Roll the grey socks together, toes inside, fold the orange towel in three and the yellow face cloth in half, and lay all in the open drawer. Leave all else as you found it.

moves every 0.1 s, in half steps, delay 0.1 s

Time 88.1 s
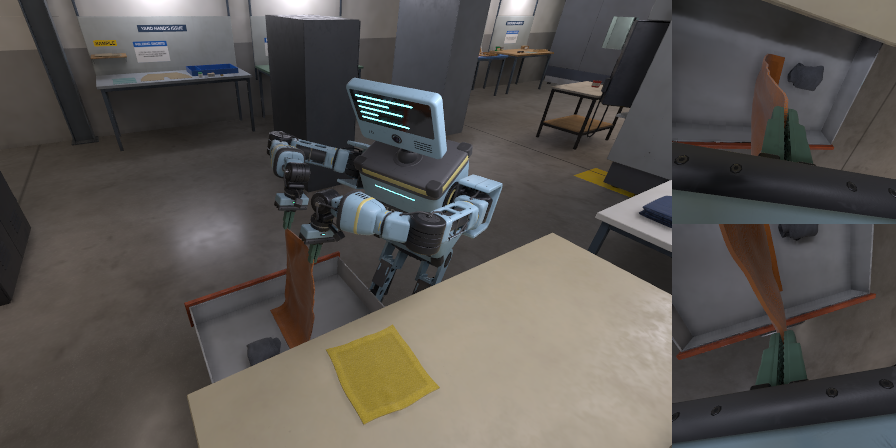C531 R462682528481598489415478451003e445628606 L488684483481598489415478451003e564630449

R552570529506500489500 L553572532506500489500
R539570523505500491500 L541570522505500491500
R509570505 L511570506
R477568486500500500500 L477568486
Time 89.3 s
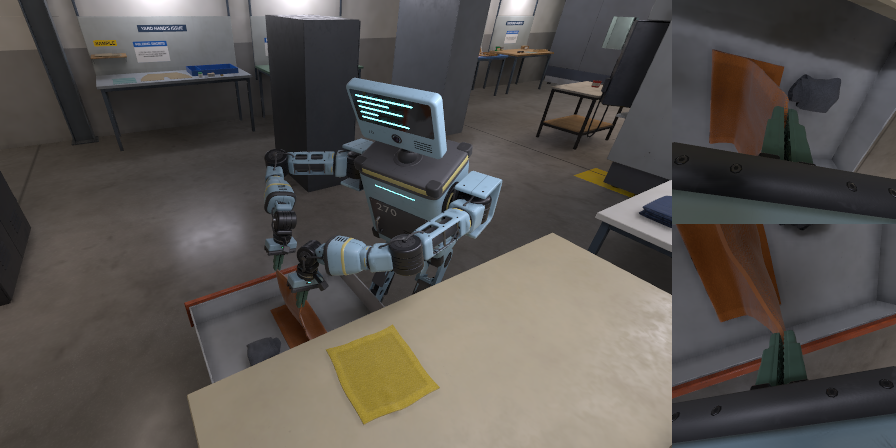C531 R445726518480597489416477451003e443645595 L470728473480597489416477451003e554656461

R463566478497500503500 L463568478496500505500
R490566493 L487564494
R524566512 L520564511499500502500
R546568525500500500500 L545566525501500498500
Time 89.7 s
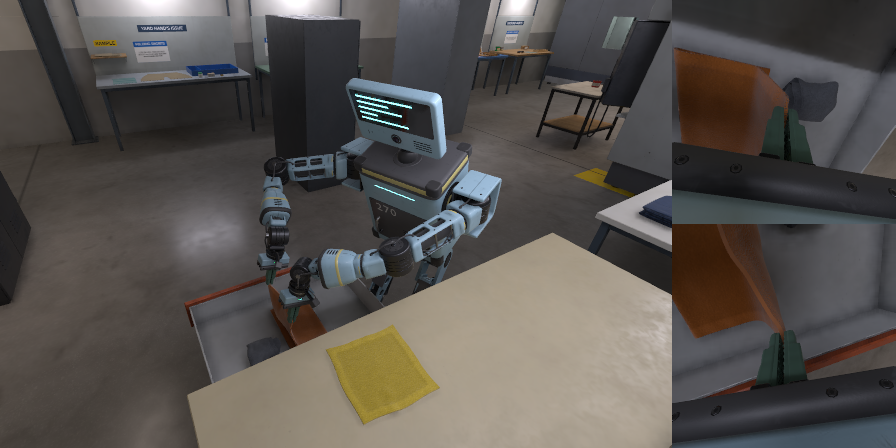C531 R442741516479597488416475452003e444652591 L467742472479597487416475452003e552665467

R559570534501500498500 L555566530
R560572534 L559566534503500497500e525524481
R560572534501500496500 L559566534e524524485
R560570534 L557564533503500497500e523530488
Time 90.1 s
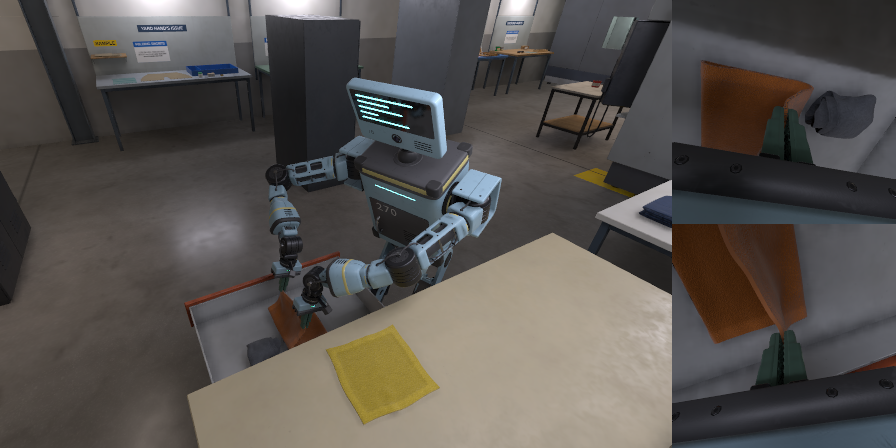C531 R455756523480597488416477451003e445660591 L479756478480597489416477451003e557671463

R559566534503500499500 L557564533e521534492
R552560529503500499500 L550558529501500496500e518530497
R541548524 L539546521e513524500
R528538517 L530536518
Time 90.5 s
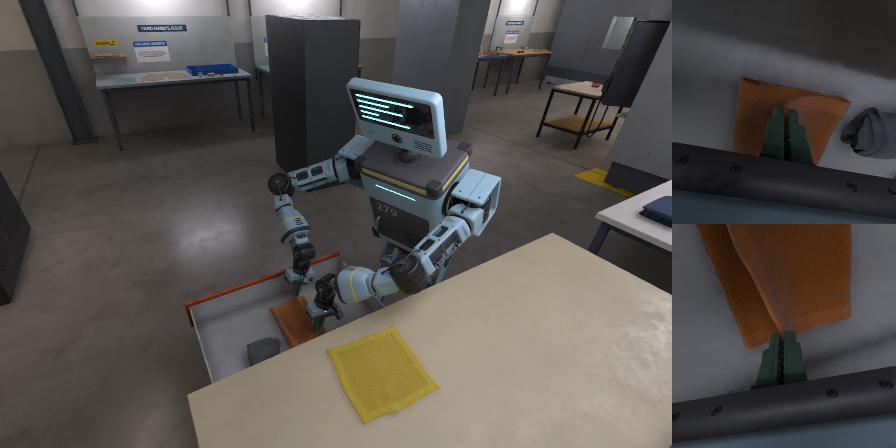C531 R465768529482598490415479451003e447667591 L489768484482598490415479451003e561676462

R516520509 L516520509
R509510505 L509512505
R504504501
hold
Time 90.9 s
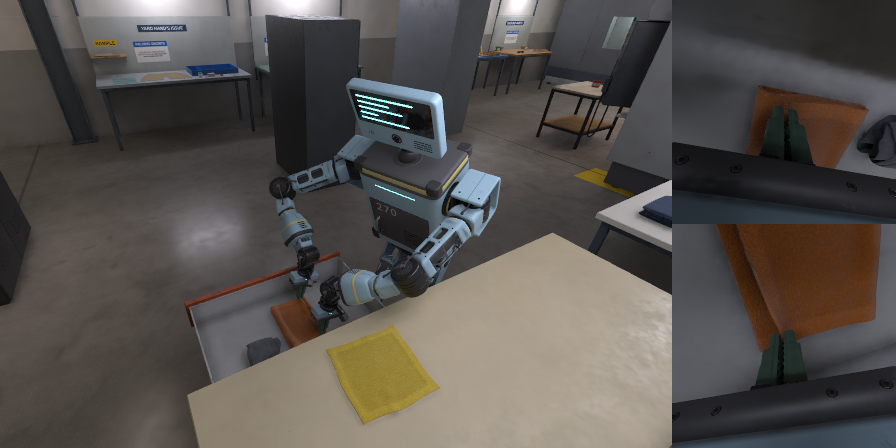C531 R468772531482598490415479451003e448671590 L492772486482598490415479451003e562679462

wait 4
R498498499
hold
hold
hold
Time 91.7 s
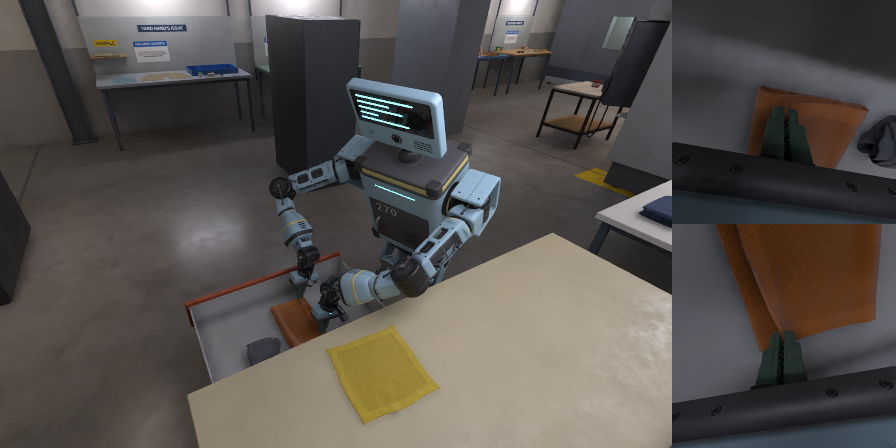C531 R468772531482598490415479451003e448671590 L492772486482598490415479451003e562679462

R501500503500500500519 L499500502500500500519
R501500504500500500531 L501500504500500500531
R503496505 L503496505
R505488504500500500519 L505488504500500500517
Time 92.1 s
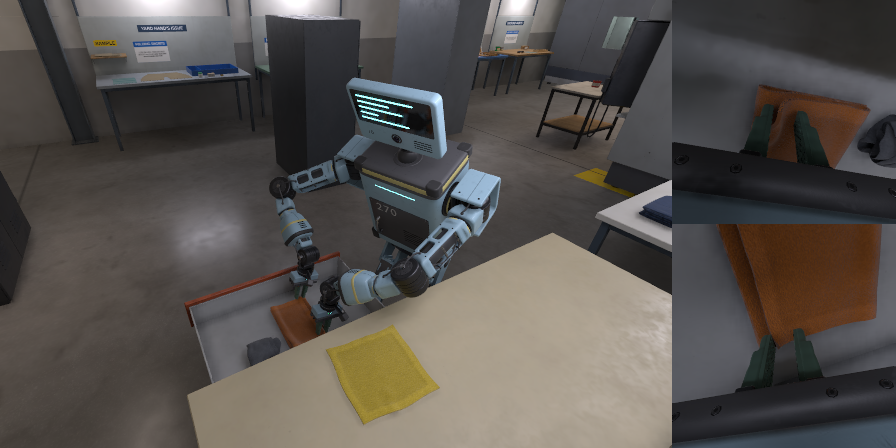C531 R468772532482598490415479451029e448671591 L492772486482598490415479451032e562679462

R508462502e491476508 L506462502
R508434502e487460515 L508432502
R506402502e486448525 L506400500
R506384500501500498500e485440527 L506382500
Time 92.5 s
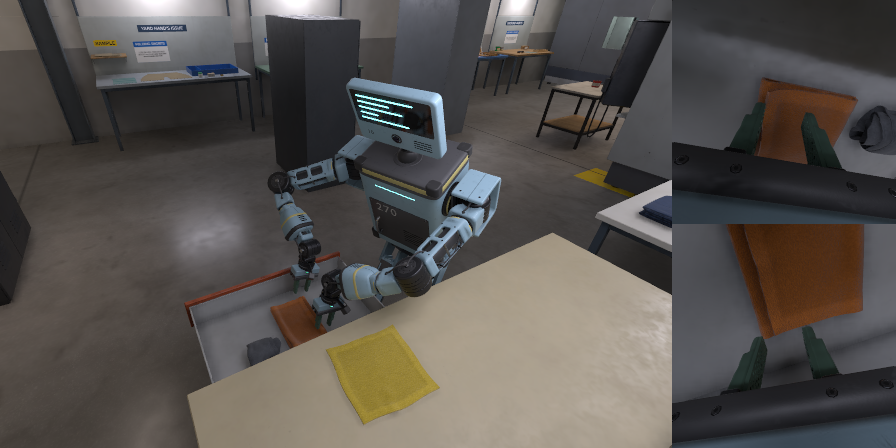C531 R470758532482598489415479451041e446663594 L494758487482598490415479451042e564671456

R507376490504500495500 L506376494503500497500e507424460
R507376479505500491500 L507376483505500491497e507424465
R505376466506500489500 L507376471506500489500e512426468
R507382458508500488500 L511382466506500487500e517434472
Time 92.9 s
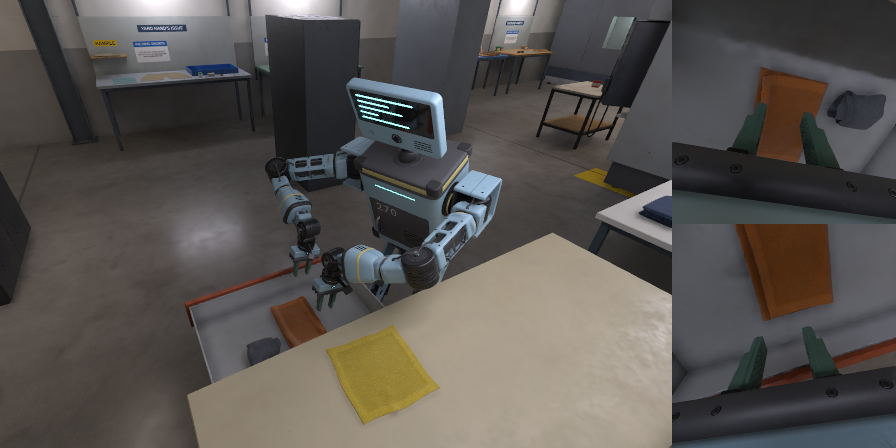C531 R471732528487599492414484451041e443650596 L496731484486599492414484451039e566655447

R518396445506500487500 L520396452508500488500e529442467
R532418433504500489500 L535420436508500488500
R547442419501498490500 L552444418505500491500
R560458406499498489500 L563458403504500493500
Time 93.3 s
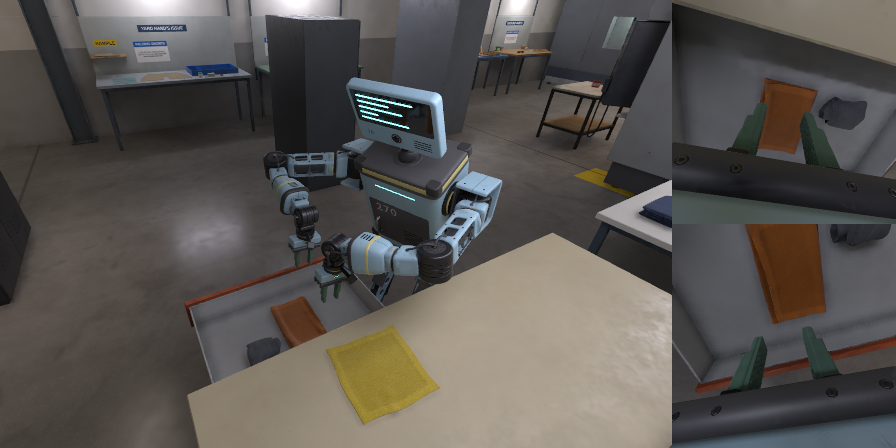C531 R477713514495600494414493450041e444642583 L503713470494600497414493450039e575645439

R567470402497500489500 L571470397504500493500e584478454
R567472402497500491500 L572474395502500492500e584478460
R567478402496502492500e534494402 L569478396502500494500e582484468
R568486400494502492500e541498404 L570486394502502494500e580492473
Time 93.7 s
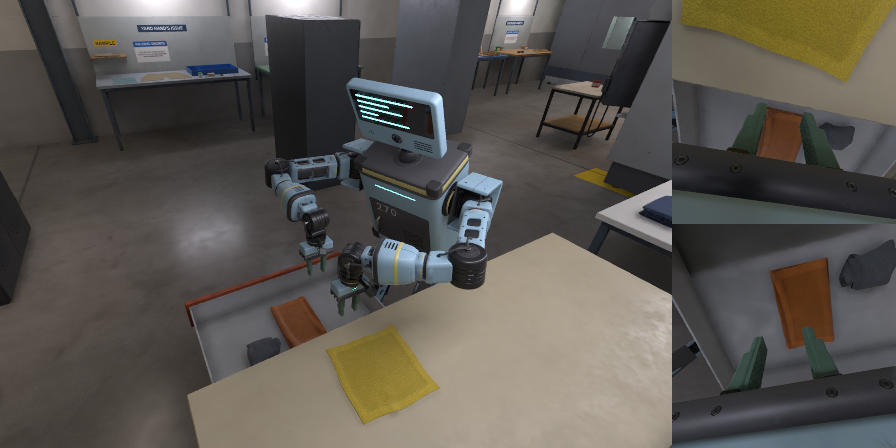C531 R492707493502600493413499450041e450641561 L518707448498600499413498450039e594641430

R569496396492504493500e547506406 L565496391501504496500e574498480
R569508396493504496500e555514408 L563508388501504498500e568504484
R568514394493506496500e562518411 L562514387500506500500e561508488
R569514392491506495500e569518417 L560514385500506500500e552506494
